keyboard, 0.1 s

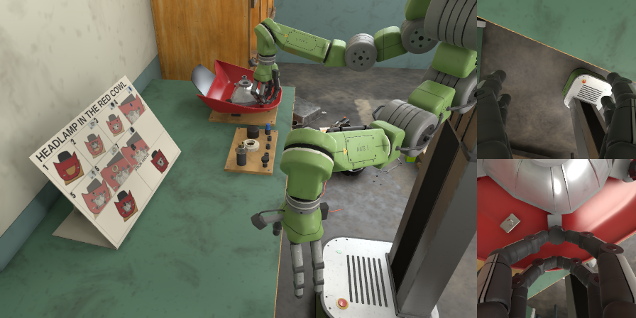R 89 674 1227, 0 100 0, 75 0 66, 17, tips 19 -15 145, 18 17 145, -18 4 140, -18 -4 140. L 102 605 462, 0 100 0, -20 0 98, 126, tips 18 74 147, 18 -74 147, -18 -74 147, -18 74 147. Base. Camera 730, -1 61 79, 100 2 0

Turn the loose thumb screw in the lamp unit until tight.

R> a1 e4 x15
